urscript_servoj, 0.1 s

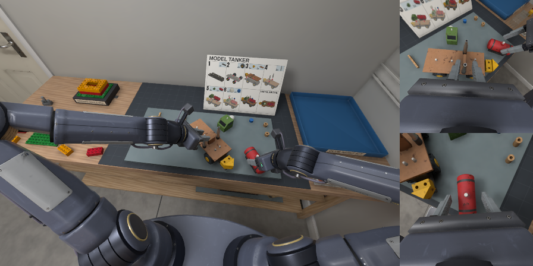R joints 65 38 74 135 86 -35 44, 410 -182 901, 48 27 -84, 48 -88 0, 72. L joints 40 28 63 130 90 -14 46, 432 43 985, 51 -55 -66, -72 -69 3, 27. Torso joints 493. Base. Camera 46 8 1500, 61 8 -79, 12 -99 0
servoj([1.1430, 0.6585, 1.2866, 2.3602, 1.4956, -0.6125, 0.7750]) # right
rq_move(87) # right
servoj([0.6921, 0.4807, 1.1027, 2.2703, 1.5780, -0.2490, 0.8073]) # left
rq_move(192) # left
set_torso([0.493])
set_base([0.000, 0.000, 0.0000])

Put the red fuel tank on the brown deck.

servoj([1.1029, 0.7047, 1.2302, 2.3565, 1.4041, -0.6258, 0.8340]) # right
servoj([0.9130, 0.5346, 1.3625, 2.2546, 1.9997, -0.3508, 0.3808]) # left
set_base([0.000, 0.000, -0.0001])
